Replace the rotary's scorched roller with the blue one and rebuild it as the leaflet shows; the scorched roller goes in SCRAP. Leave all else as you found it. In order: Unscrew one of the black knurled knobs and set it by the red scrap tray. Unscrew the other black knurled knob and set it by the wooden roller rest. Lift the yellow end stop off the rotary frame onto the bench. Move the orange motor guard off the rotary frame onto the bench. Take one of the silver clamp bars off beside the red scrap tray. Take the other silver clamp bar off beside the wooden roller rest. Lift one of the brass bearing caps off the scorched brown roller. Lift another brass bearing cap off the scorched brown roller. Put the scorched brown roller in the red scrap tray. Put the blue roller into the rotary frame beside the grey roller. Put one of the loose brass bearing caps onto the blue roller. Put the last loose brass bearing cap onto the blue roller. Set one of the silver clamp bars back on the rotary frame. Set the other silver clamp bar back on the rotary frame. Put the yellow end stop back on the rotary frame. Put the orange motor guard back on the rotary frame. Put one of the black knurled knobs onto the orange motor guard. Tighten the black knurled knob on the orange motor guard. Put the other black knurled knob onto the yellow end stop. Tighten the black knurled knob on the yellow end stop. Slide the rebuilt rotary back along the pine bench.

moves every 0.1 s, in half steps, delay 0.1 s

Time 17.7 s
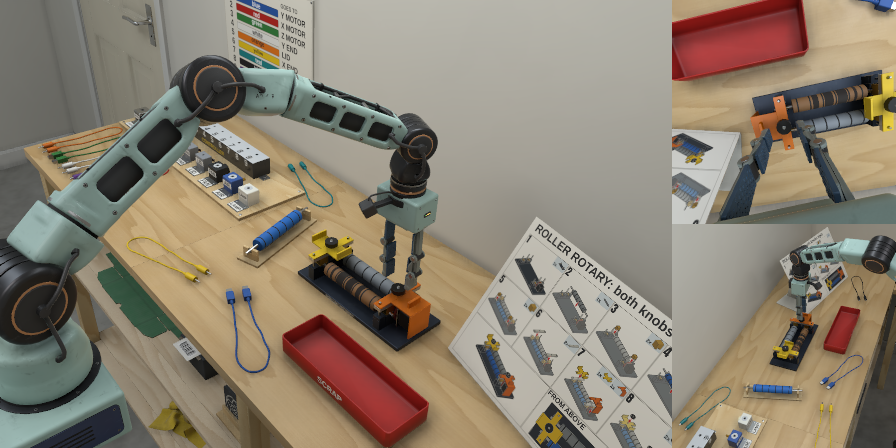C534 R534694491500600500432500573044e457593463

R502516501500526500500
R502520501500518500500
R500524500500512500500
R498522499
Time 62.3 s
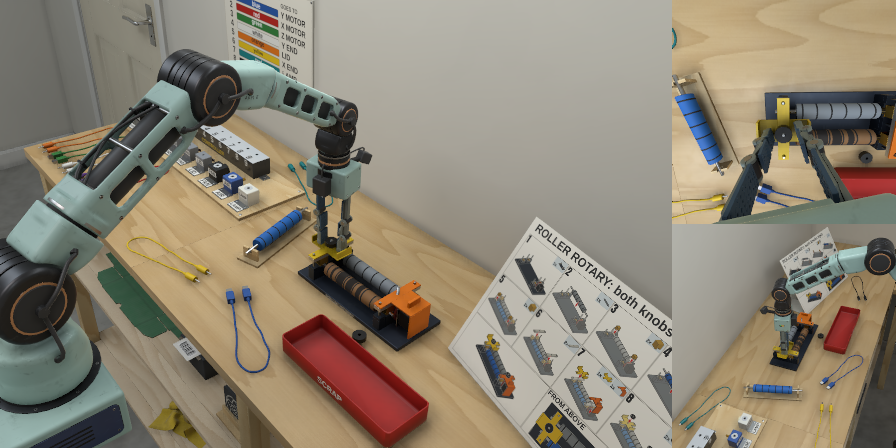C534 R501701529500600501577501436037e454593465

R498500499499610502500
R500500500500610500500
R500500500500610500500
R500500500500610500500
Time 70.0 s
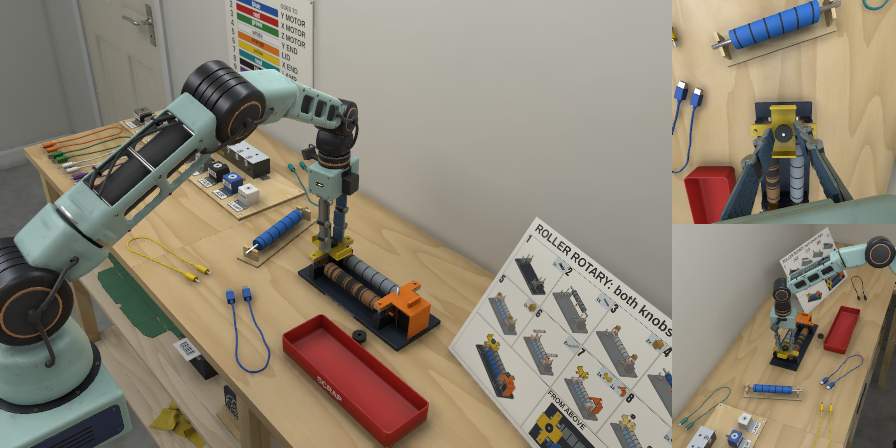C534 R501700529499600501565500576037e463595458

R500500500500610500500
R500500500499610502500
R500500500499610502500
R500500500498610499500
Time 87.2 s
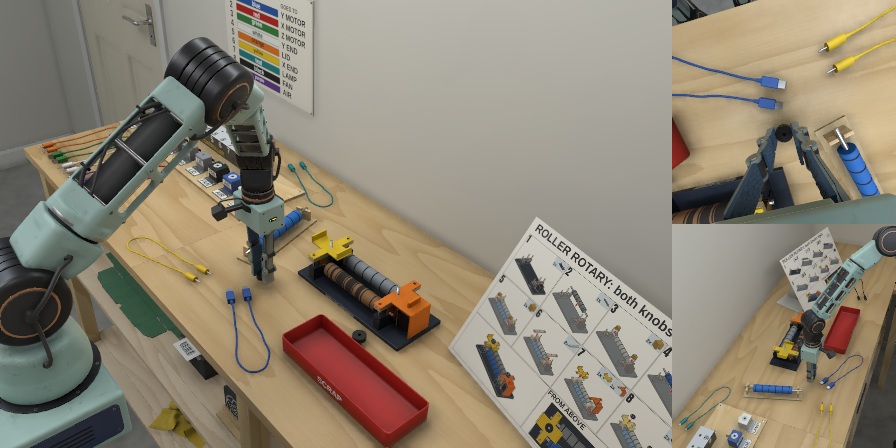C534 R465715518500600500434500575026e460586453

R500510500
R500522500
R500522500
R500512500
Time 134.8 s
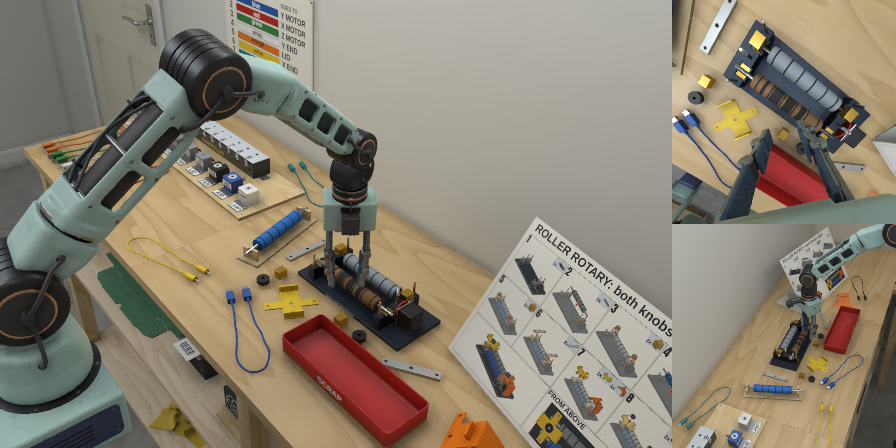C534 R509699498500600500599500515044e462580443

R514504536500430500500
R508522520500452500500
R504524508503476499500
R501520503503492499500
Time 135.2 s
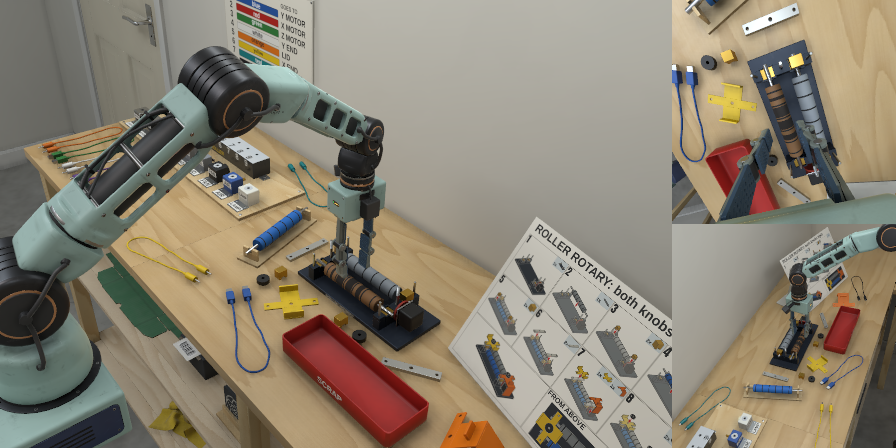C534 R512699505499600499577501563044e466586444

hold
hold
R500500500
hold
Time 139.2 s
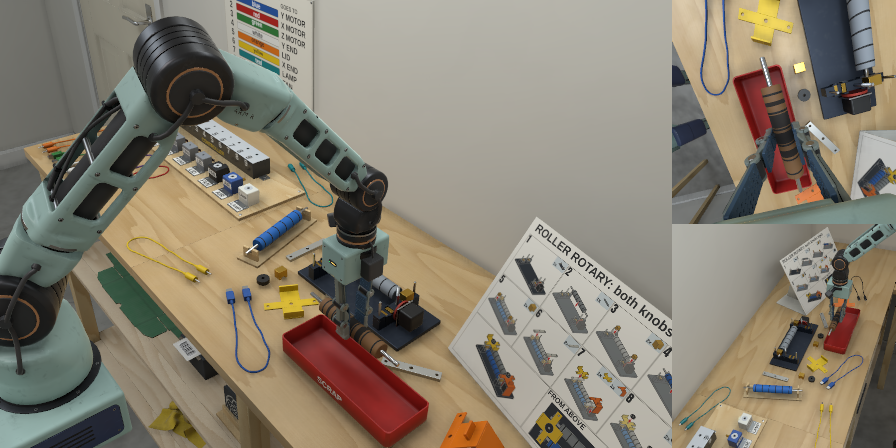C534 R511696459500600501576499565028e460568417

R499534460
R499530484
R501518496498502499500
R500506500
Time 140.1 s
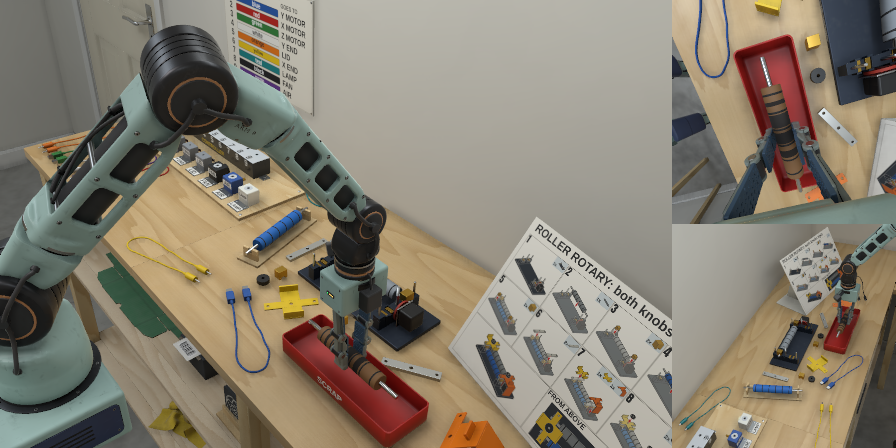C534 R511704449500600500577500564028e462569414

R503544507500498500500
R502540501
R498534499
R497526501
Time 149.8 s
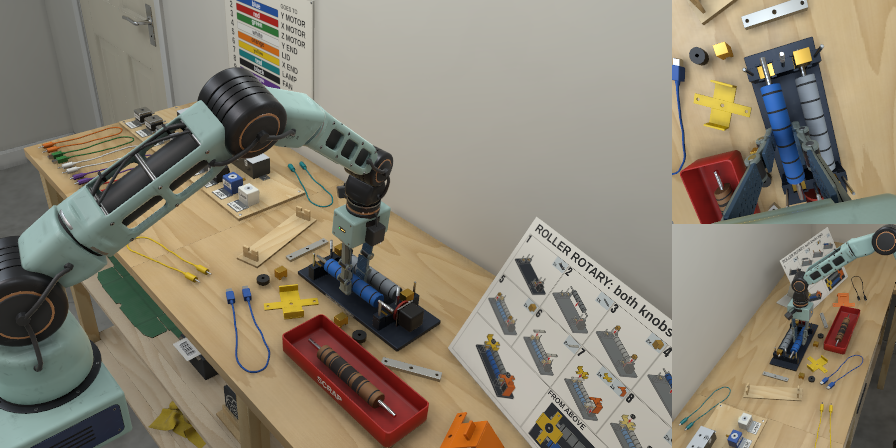C534 R513711505494600507575500566028e472592443

R500510500
R500508500
hold
hold
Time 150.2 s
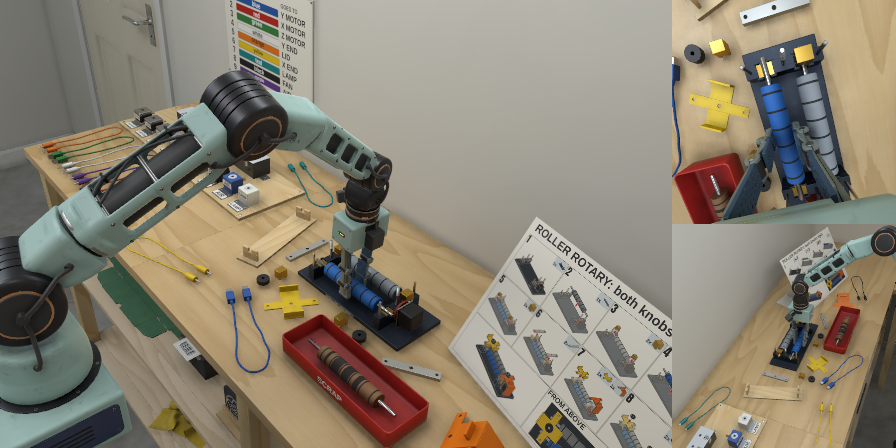C534 R513713505494600507575500566028e472593443

R500502500500500500512
hold
hold
hold
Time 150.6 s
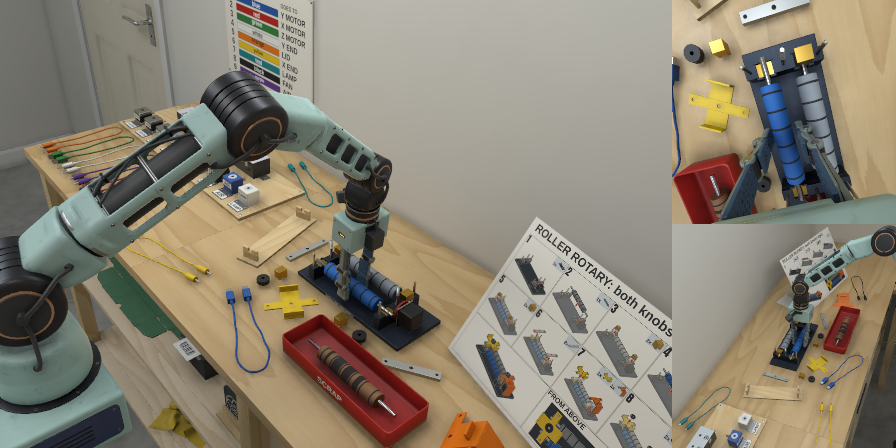C534 R513713505494600507575499566038e472593443

hold
hold
R500484500
R500468500
R500454500
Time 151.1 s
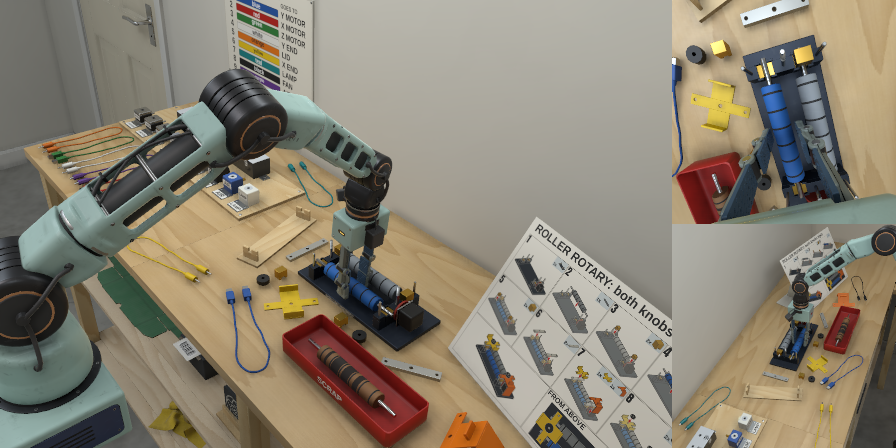C534 R513711505495600507575499566040e472593443

R499452497499506502494
R495454489497536501500
R492464477496570499500
R485478465494590498500
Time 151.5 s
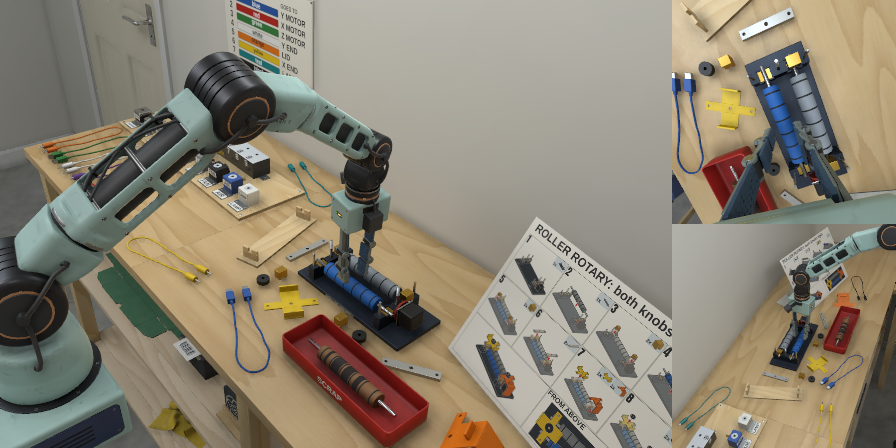C534 R512701504496600507586500550034e468586441

R481492457494594498500
R480502455496596499500
R480506452494596501500
R480512455493594503500
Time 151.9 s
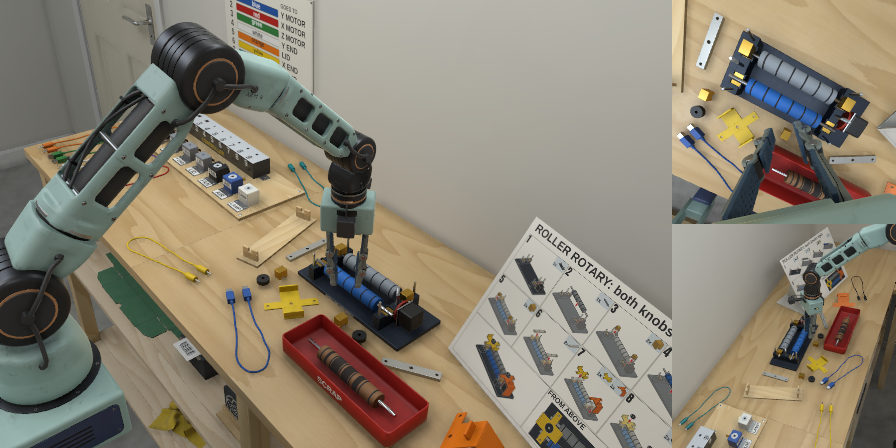C534 R508699494501600505598500481034e459577442

R483518461495588504500
R489526473496572502500
R494532484496550502500
R498528496499524502500
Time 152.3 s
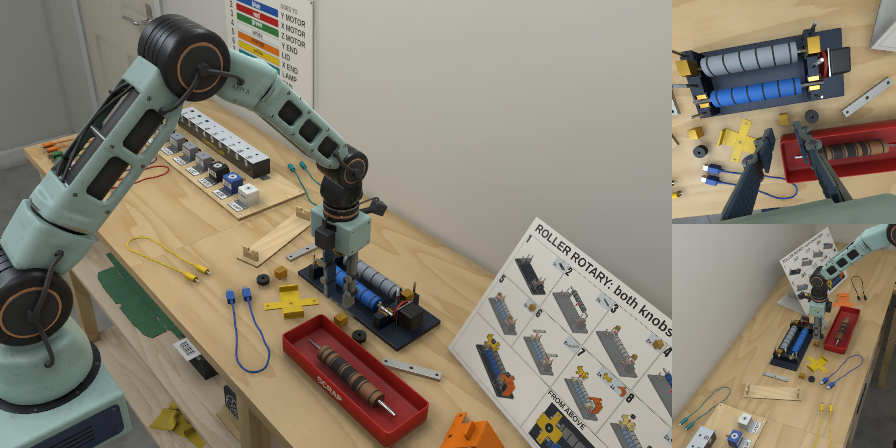C534 R505704487500600501571501429034e454575445

R500518500
R498510499500500500500
hold
hold
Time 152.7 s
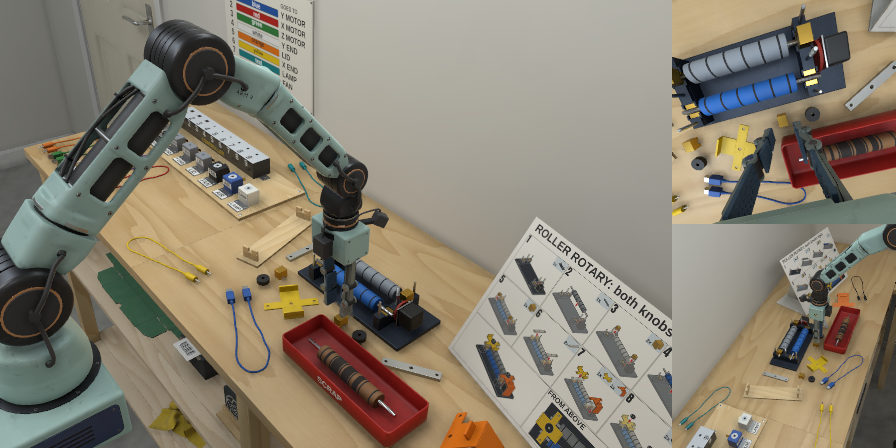C534 R505708486500600501566501425034e455577447

hold
R500512500
R500528500500502500500
R500536500
R497532501
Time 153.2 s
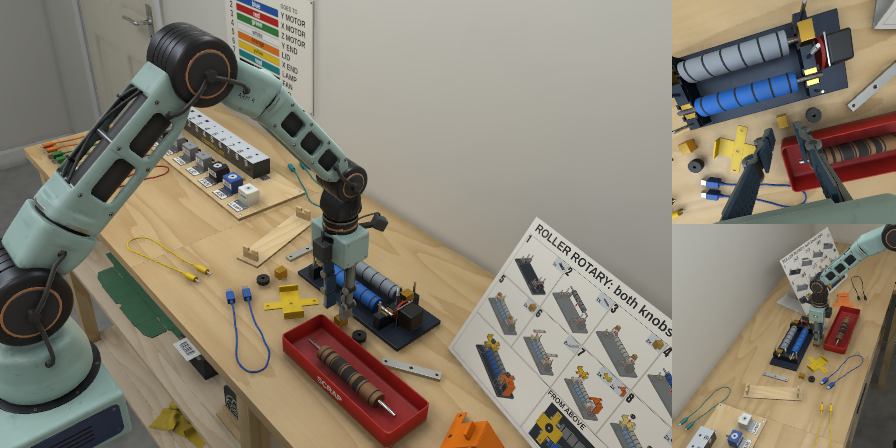C534 R505710486500600501566501425034e456578448

R499524502
R500516500
R500510500
hold
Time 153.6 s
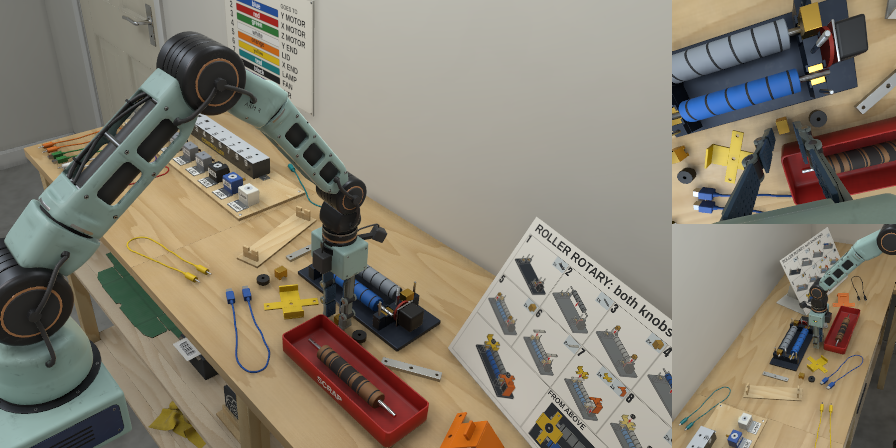C534 R505716487500600500565501424034e458582450

hold
R500498500
hold
hold
R500500500500500500466
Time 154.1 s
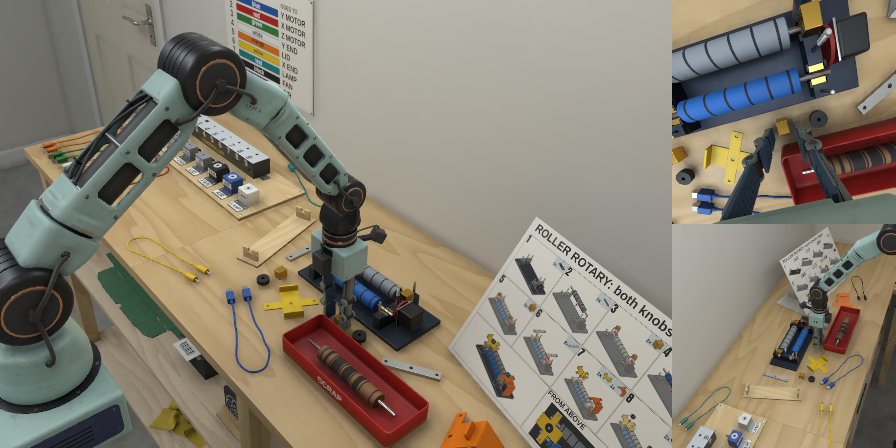C534 R504717487500600501565501424034e458582450

hold
hold
hold
hold
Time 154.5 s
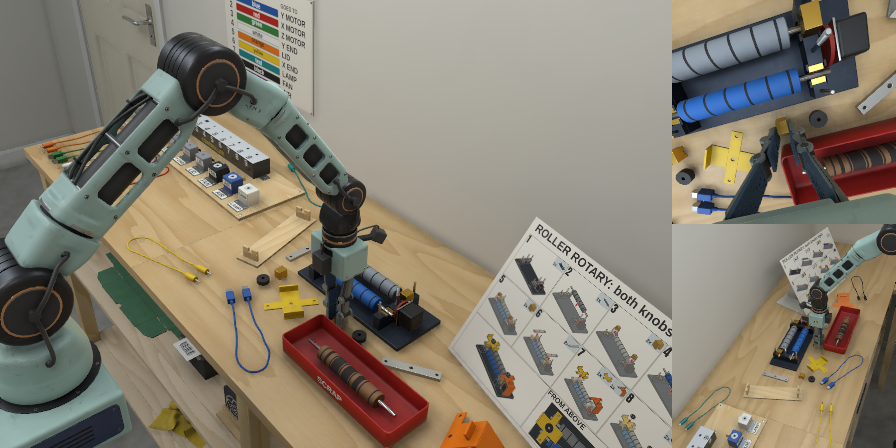C534 R504717487500600501565501424018e458582450

hold
hold
hold
hold
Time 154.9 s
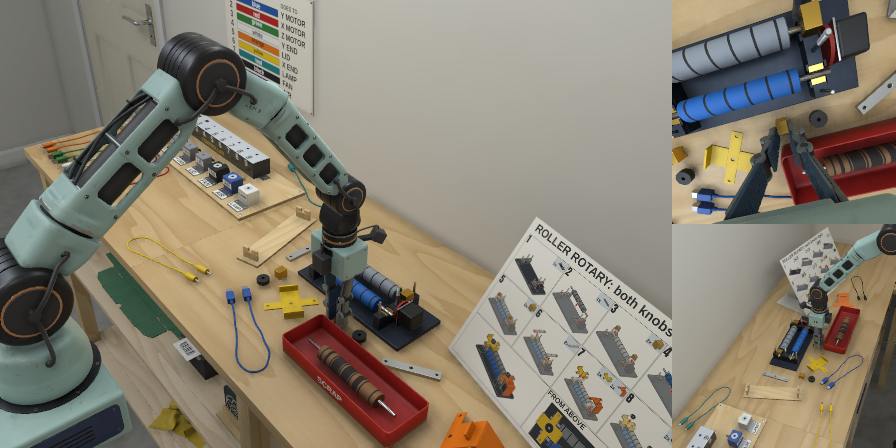C534 R504717487500600501565501424017e458582450

hold
R503478499
R507454500
R524434497
R544426496
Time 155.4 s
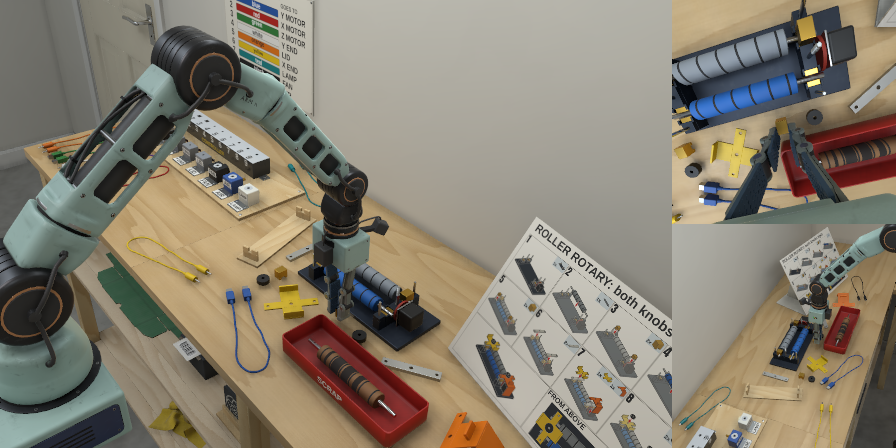C534 R506710487500600501565501424017e457579449

R564426496
R574436495500498500500
R574466495
R567498495
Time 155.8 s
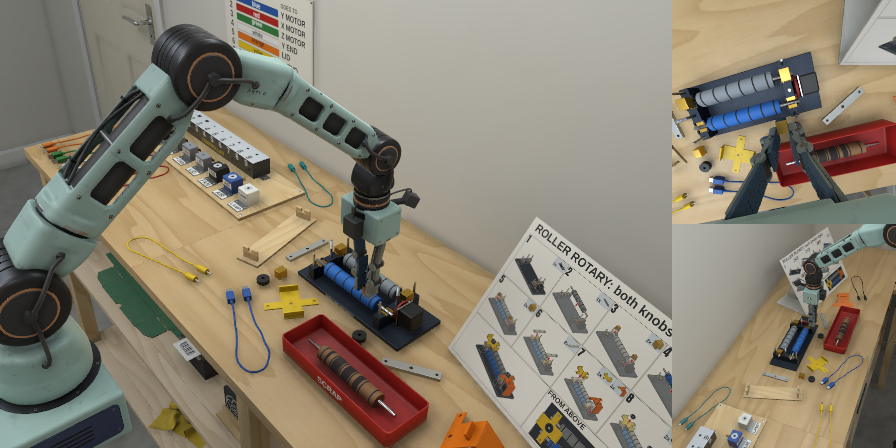C534 R520695486500600501566501425017e458577444

R543530498
R514548500
R500540500
R497522501
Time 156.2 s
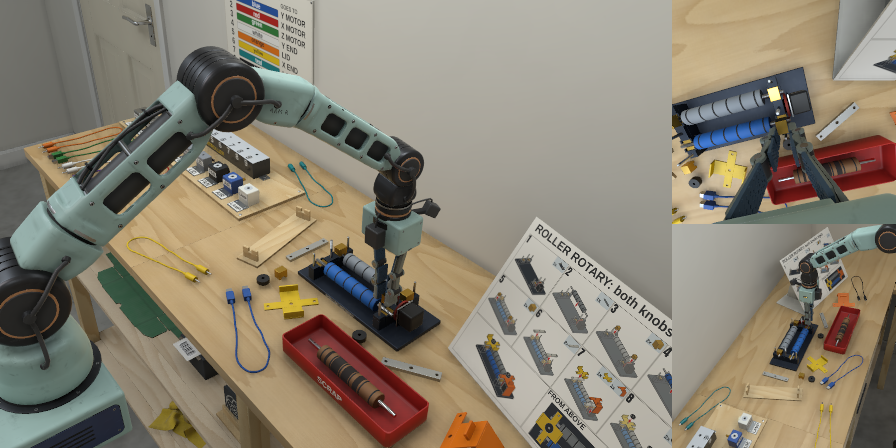C534 R527702485499600501566501425017e465585445

R500510500
hold
R500500500
hold
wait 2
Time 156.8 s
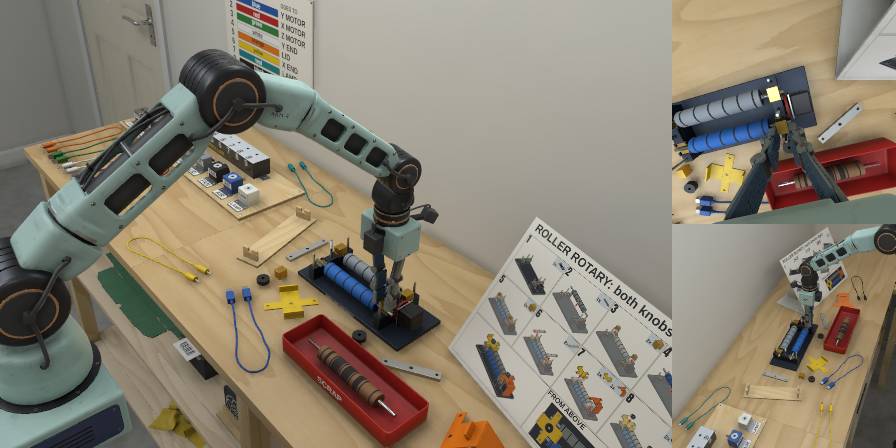C534 R527704485500600501566501425017e465586446

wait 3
R500504500
R498508499
R498510499
R500508500
R500508500
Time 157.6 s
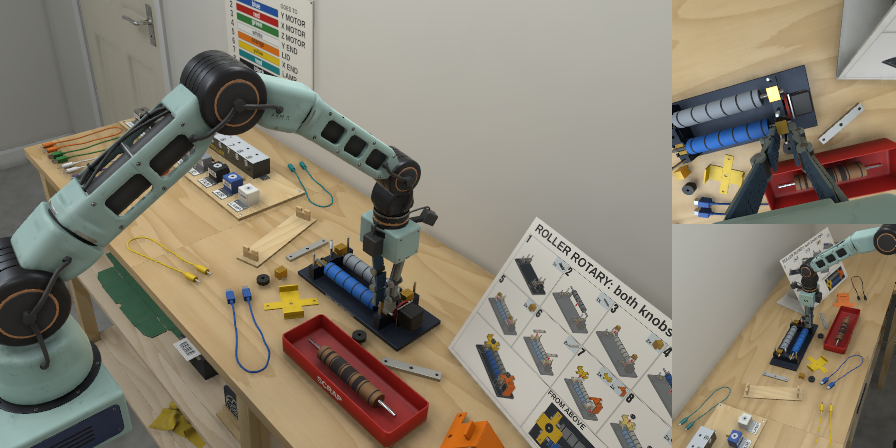C534 R527705485500600501566501425017e465586446

R500508500
hold
hold
R498504499
R498502499
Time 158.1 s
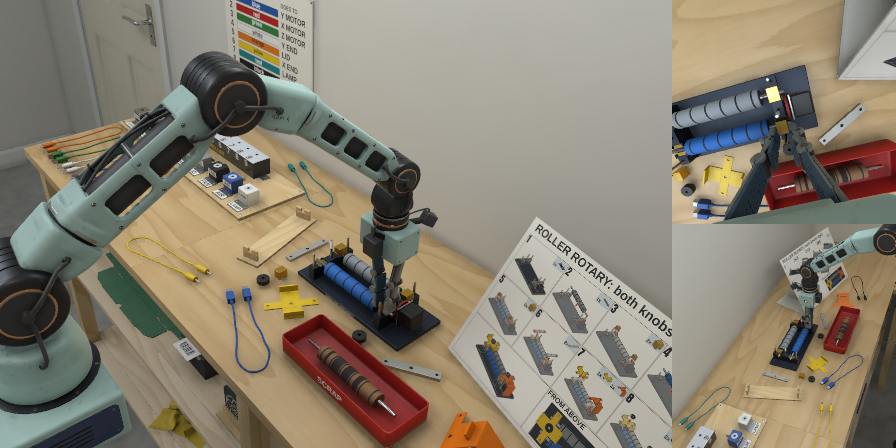C534 R527706485500600501566501425017e466587446

hold
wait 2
R501502498
hold
R502502501
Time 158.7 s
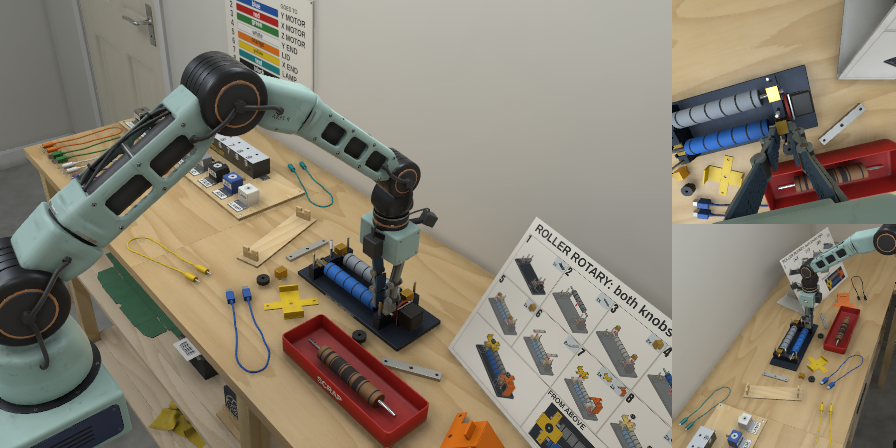C534 R527706485500600501566501425017e466586446

R501502503
R499502502
hold
hold
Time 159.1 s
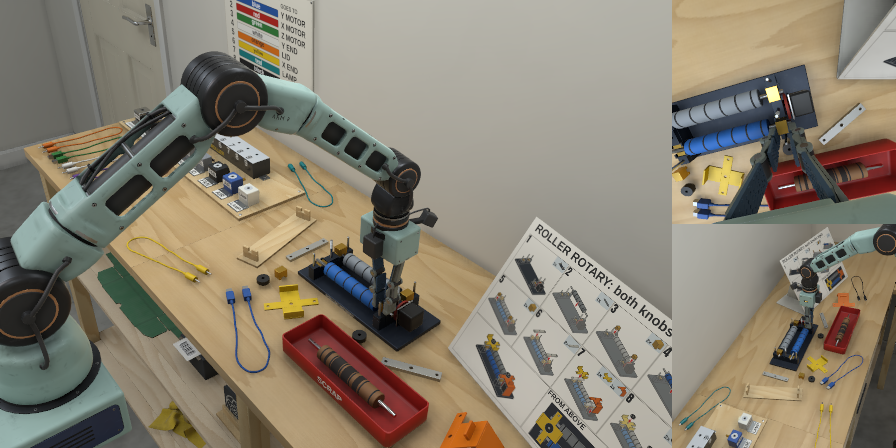C534 R527706485500600501566501425017e466587446

hold
R500504500
R500506500
R500508500
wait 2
R497504501
R497502501
hold
R498502499
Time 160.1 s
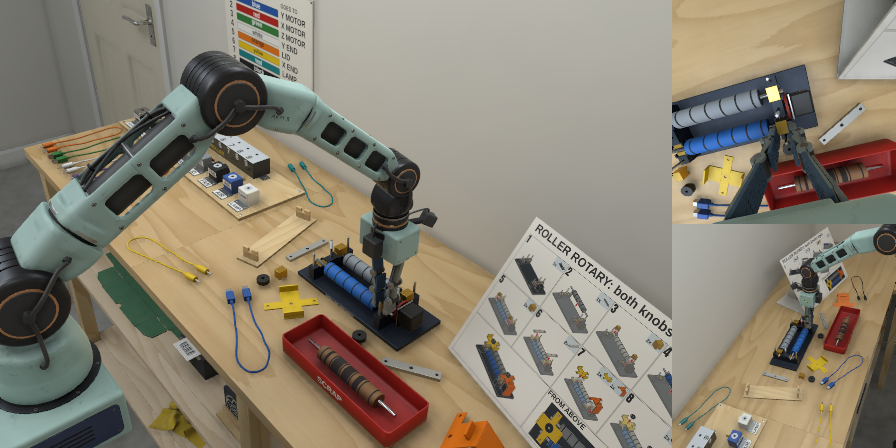C534 R527706485500600501566501425017e466586446

R499502497
R502502497
R503502499
R504502501
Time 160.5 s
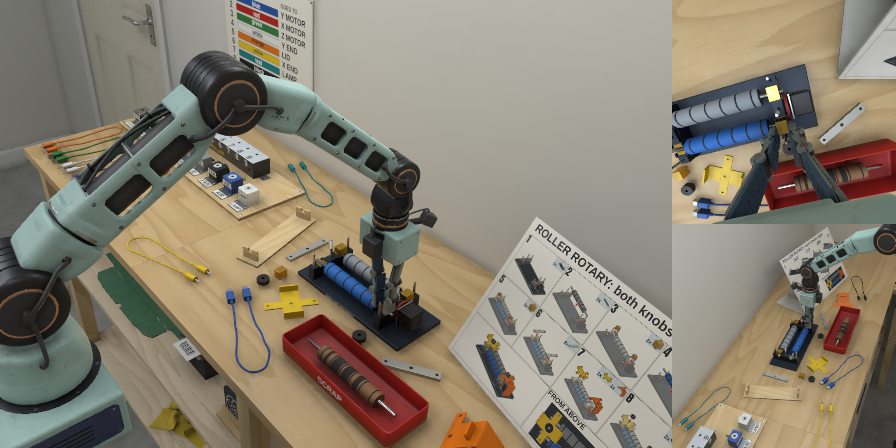C534 R527706485500600501566501425017e466586446

R502500504
hold
R499498504
R498500503
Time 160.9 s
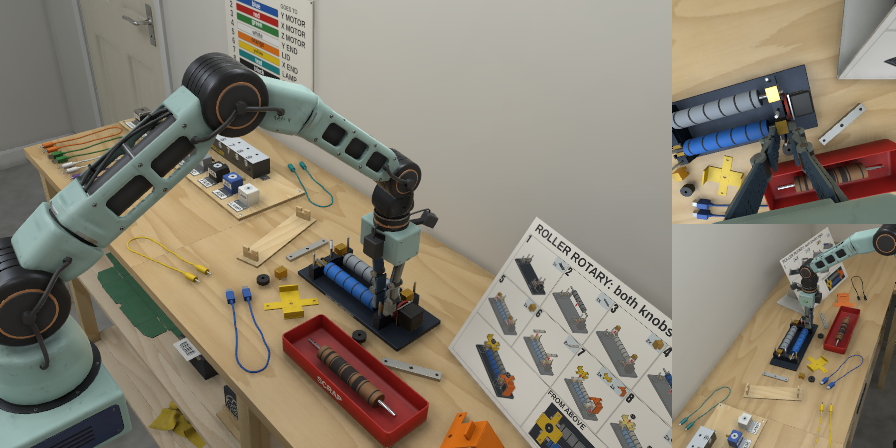C534 R527706485500600500566501425017e466587446

R499500502
hold
R500504500
hold
R500504500
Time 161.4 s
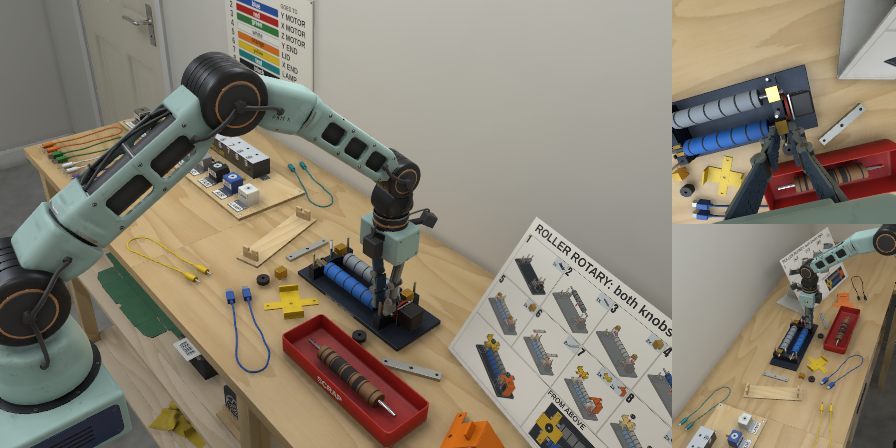C534 R527706485500600501566500425017e466587446

hold
hold
R500502500500500500510
R500500500500500500506
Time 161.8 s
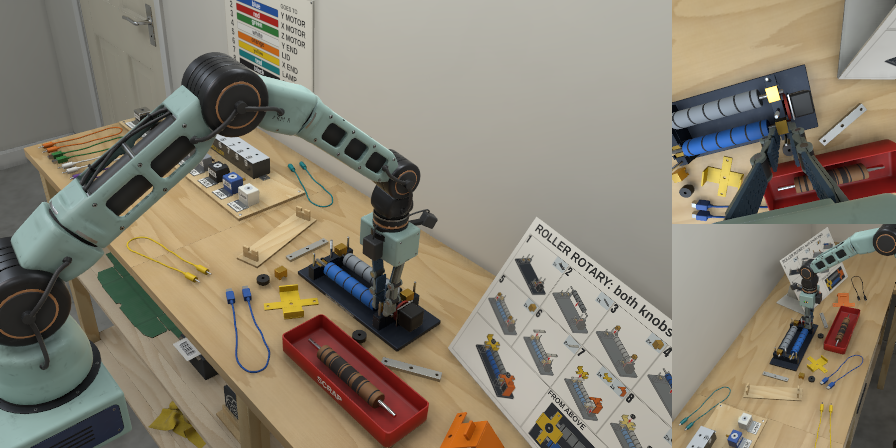C534 R527707485500600501566501425017e466587446

R500500500
hold
hold
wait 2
R500468500
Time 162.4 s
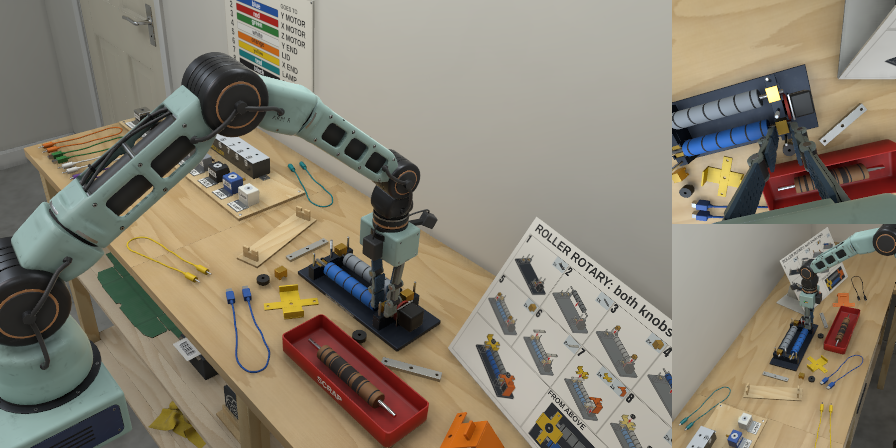C534 R527707485500600501566501425023e466587446

R495438504500500500511
R472438519
R447462538
R430484556
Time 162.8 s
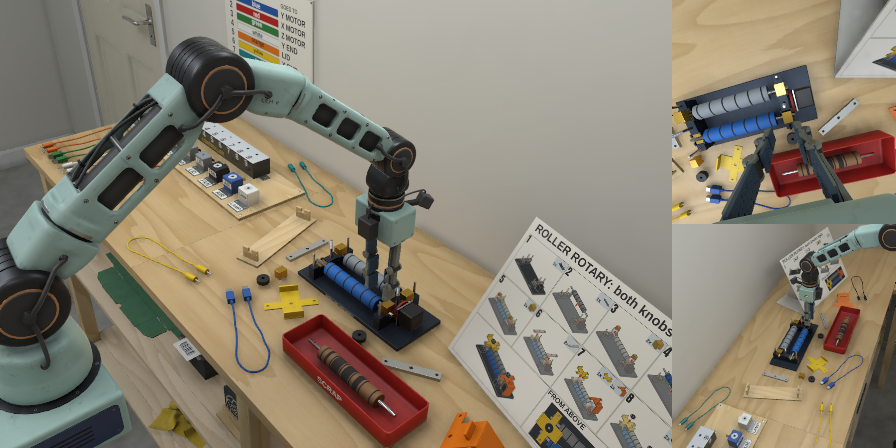C534 R523696488500600501566501425034e462581445

R420500559
R417508560
R418510562
R418510562
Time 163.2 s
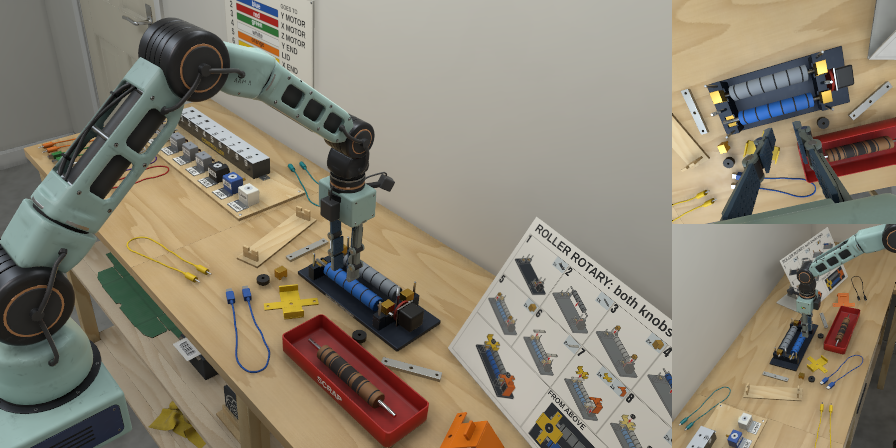C534 R508696499500600501566500425034e453577450

R419512561
R418512562
R417512560
R421516557
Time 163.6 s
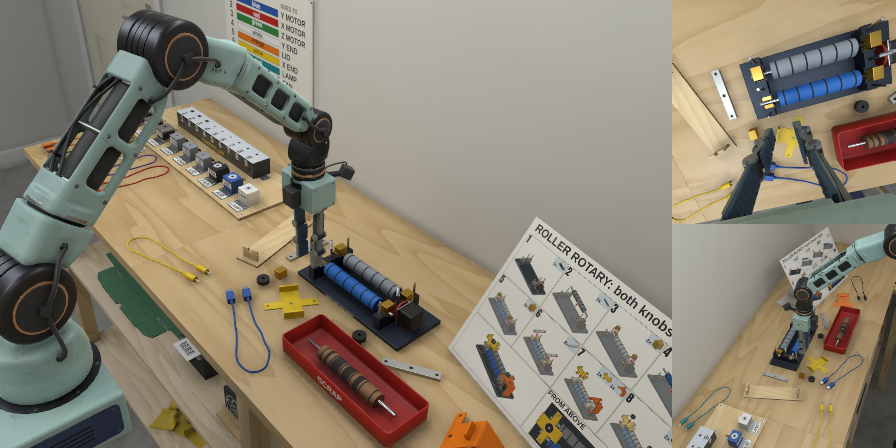C534 R487699514500600500566500425034e445576457

R429522553
R449532538
R472536522
R490530508
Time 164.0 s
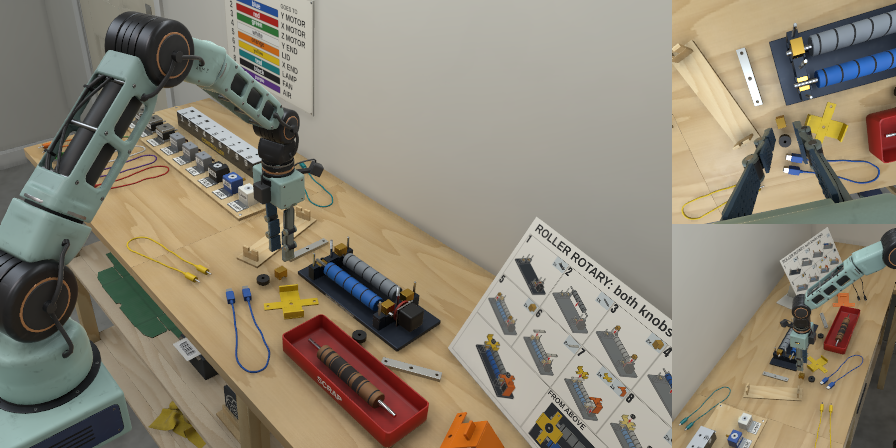C534 R474704524500600500566500425034e438579464

R499518502
R501510498
hold
R500500500
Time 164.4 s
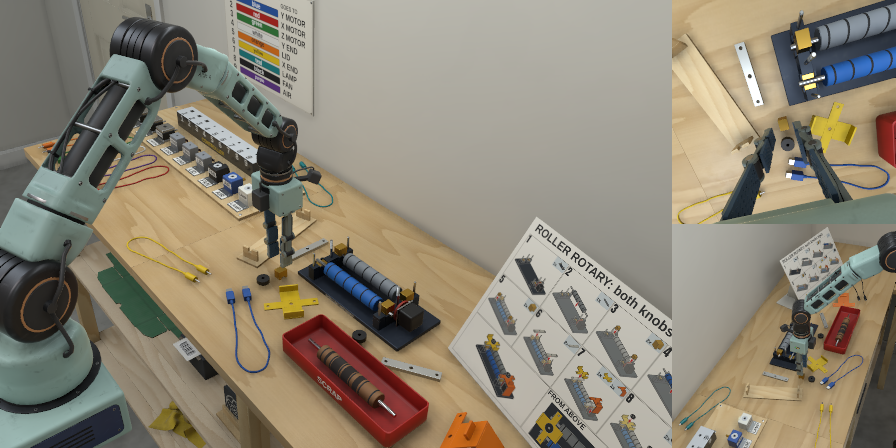C534 R473708524500600500566500425034e439581466

hold
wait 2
R500514500500502500500
R498528499
R499536502500502500500
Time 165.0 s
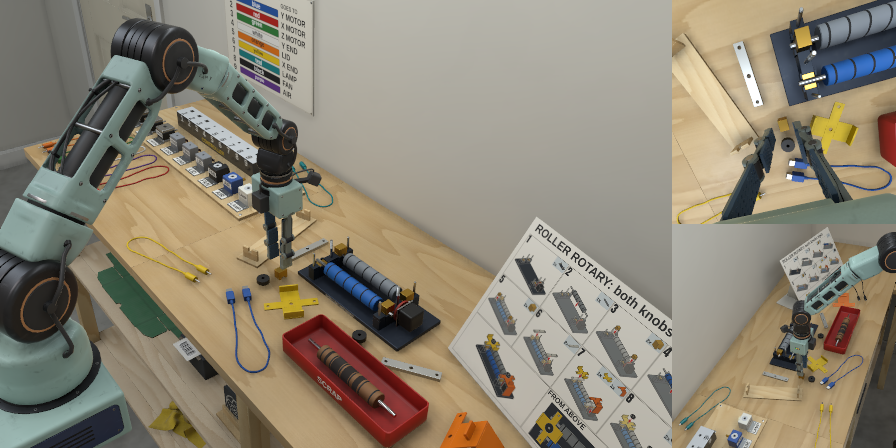C534 R473710524500600500565500424034e439582467

R500534500
R500524500
R500516500
hold
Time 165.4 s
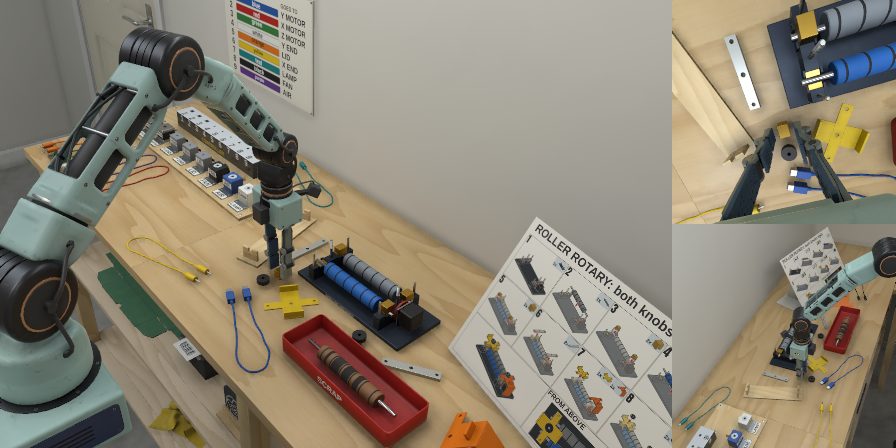C534 R473716524500600500565500424034e440586469

R500502500
hold
hold
R500500500500500500466
hold
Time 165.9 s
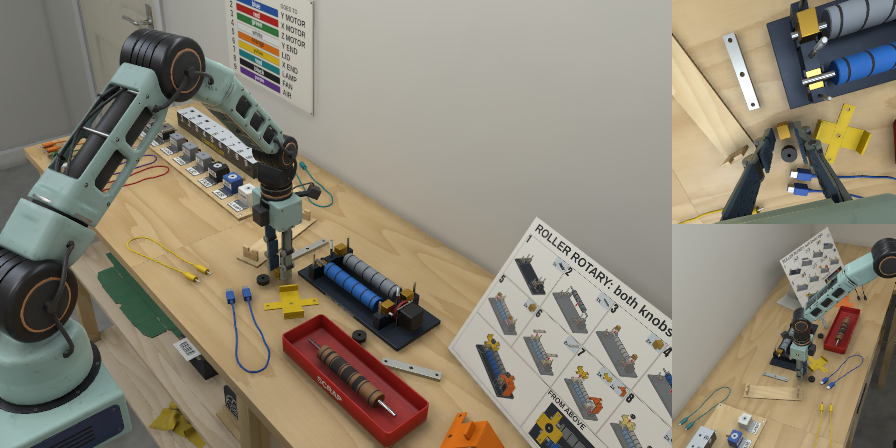C534 R473717524500600501565501424034e441586469

hold
hold
hold
hold
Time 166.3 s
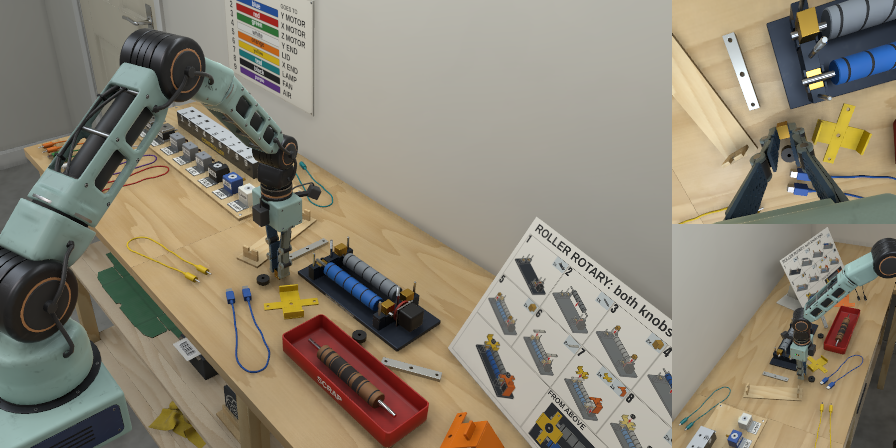C534 R473717524500600500565501424017e441586469

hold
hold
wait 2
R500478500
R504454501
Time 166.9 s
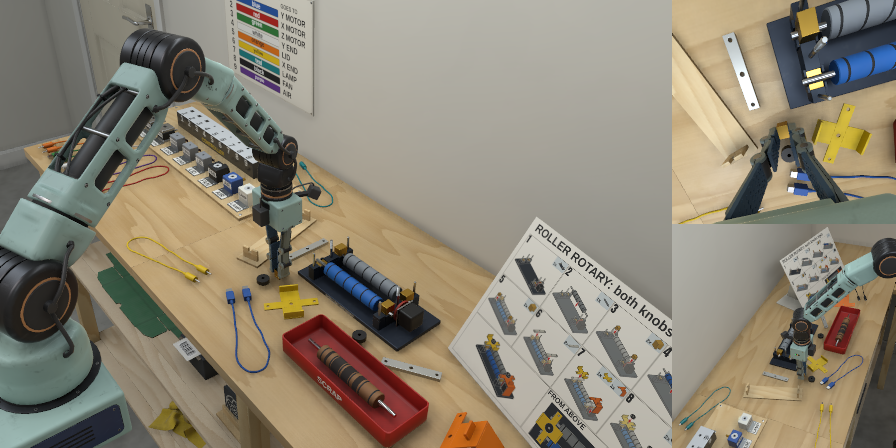C534 R473717524500600500565501424017e441586469

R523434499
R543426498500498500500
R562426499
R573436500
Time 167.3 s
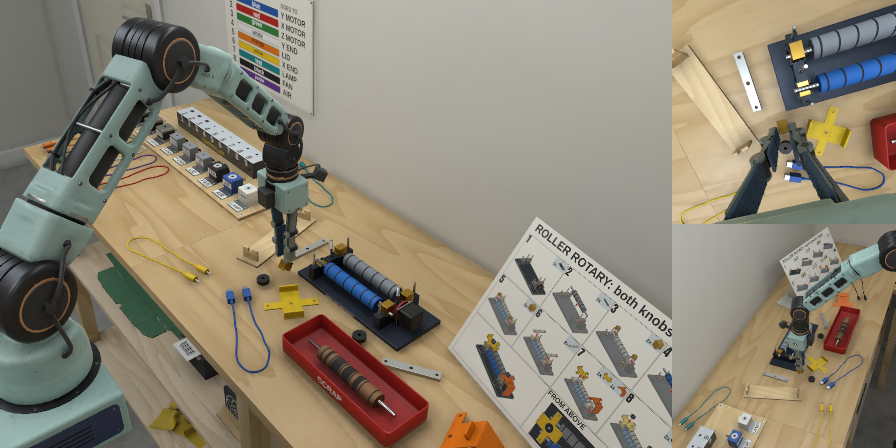C534 R478704524500600501565501424018e440581465

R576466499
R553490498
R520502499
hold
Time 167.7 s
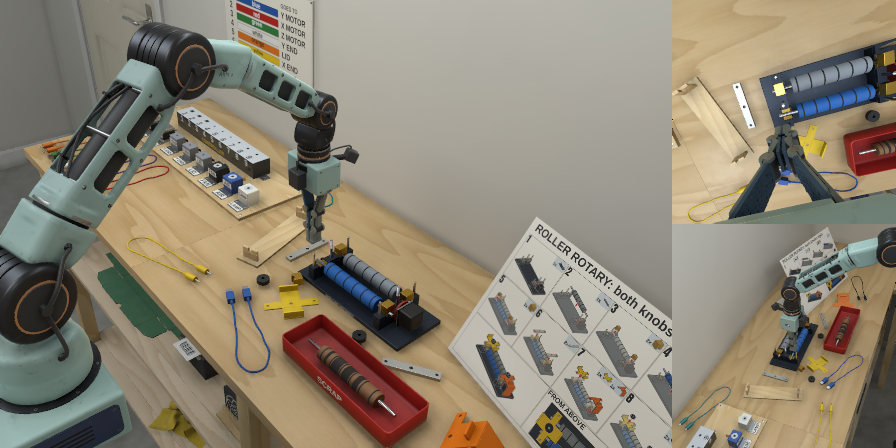C534 R492695524500600501566501424000e446582462

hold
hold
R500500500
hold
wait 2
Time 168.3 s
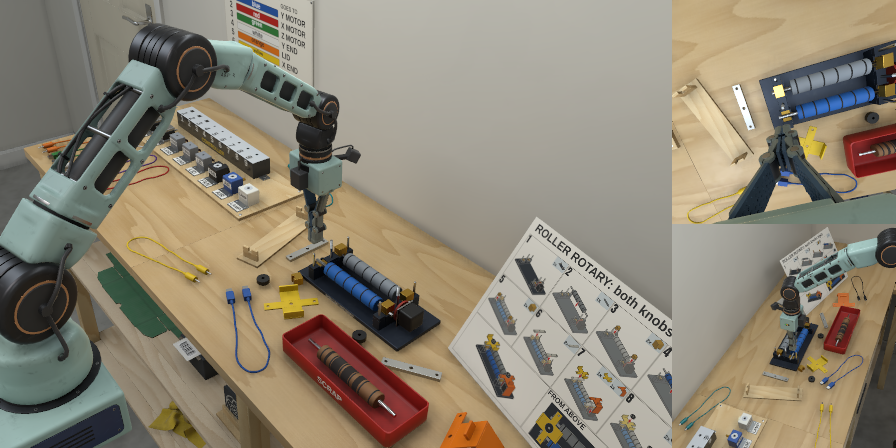C534 R492695524500600501566501424000e446582463

hold
R500490500500484500529
R498482499500464500500
R493486495500438500500
R485496494499418502500
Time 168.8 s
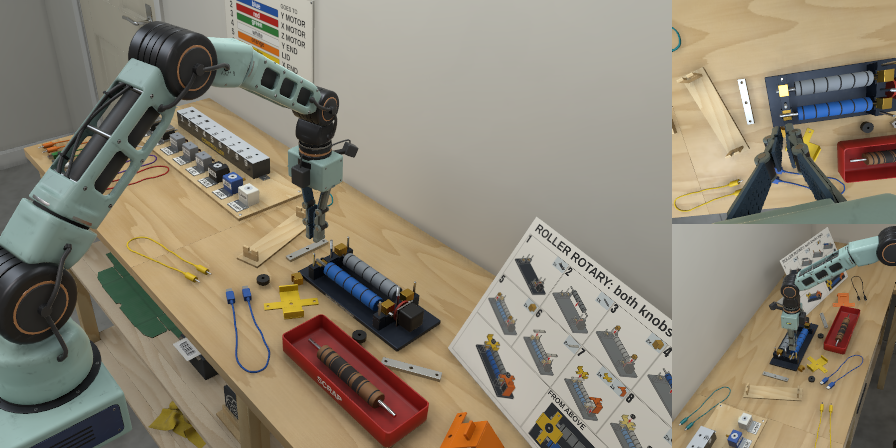C534 R492693524500600501575501434008e447582461

R483504493499408502500
R483510493500406500500
R484512491500404500500
R486512495500404500500
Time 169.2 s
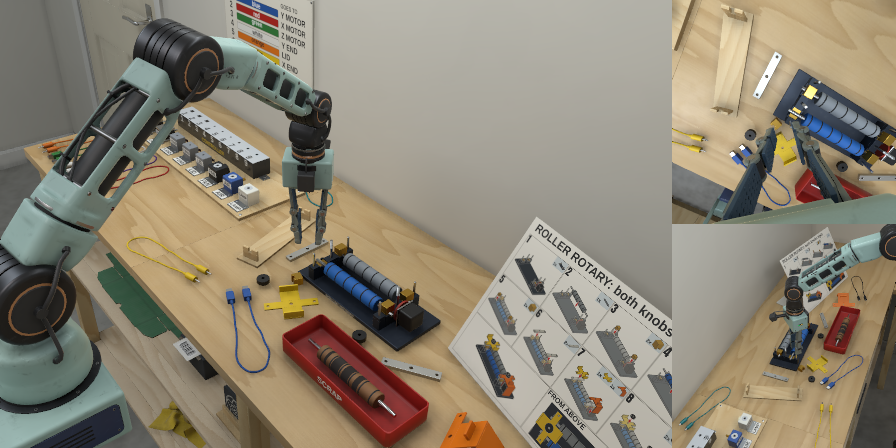C534 R488694522500600500600500503029e449580457

R486514495500404500500
R485516494497404501500
R487518494497404501500
R489518495500406500500
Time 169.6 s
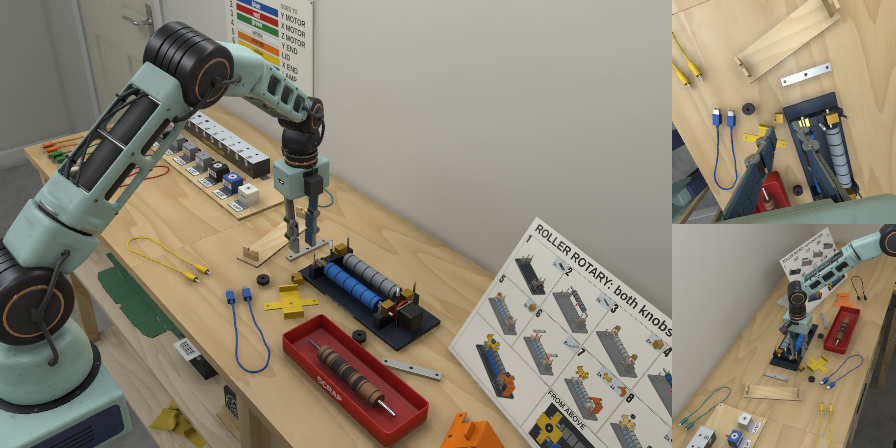C534 R486697521500600500578500562029e453580454

R491520496502404501500
R491520496502404501500
R495520497500406500500
R497520498500410500500
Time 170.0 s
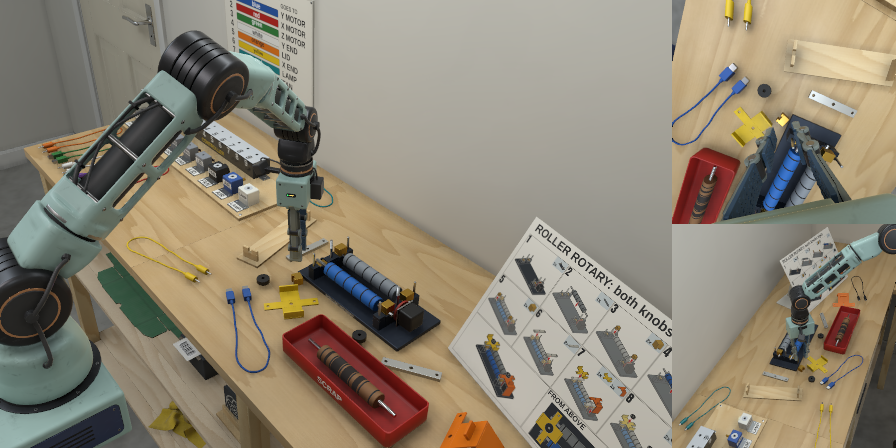C534 R484701520500600500517500599029e459583451

R498522499499428502500
R498524499499452502500
R500522500500476500500
R498518499
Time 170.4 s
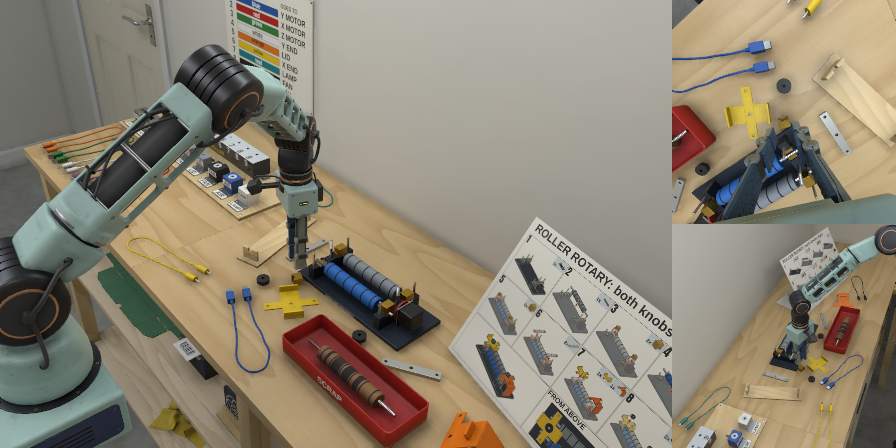C534 R483706520500600500462500592029e463587450

hold
hold
hold
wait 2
R505514503
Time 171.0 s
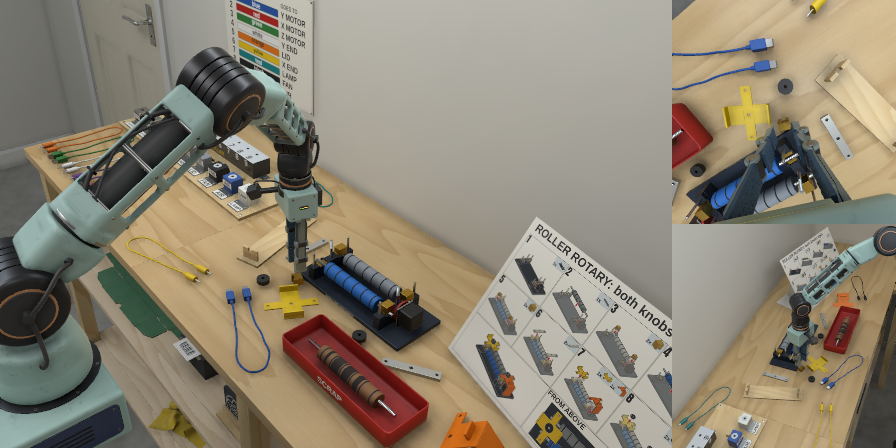C534 R483708520500600500461500592029e464588450

R508528506
R507534505
R503528502
R500522500
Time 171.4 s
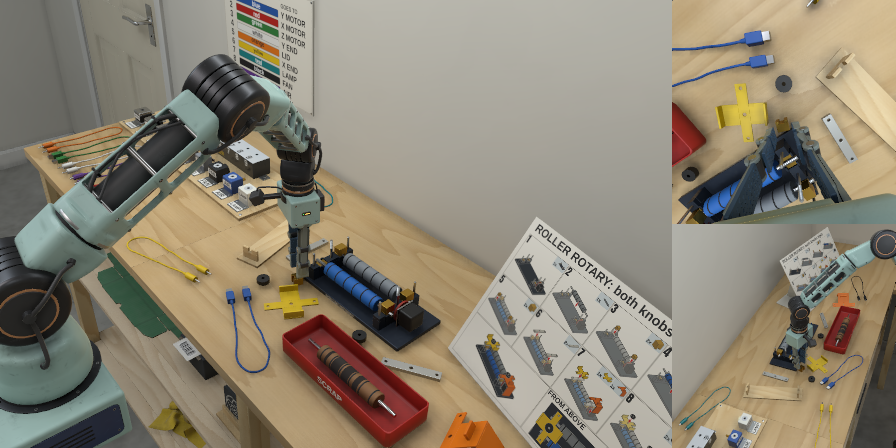C534 R484713521500600500461500592029e465592452

R500516500
R500508500
hold
hold
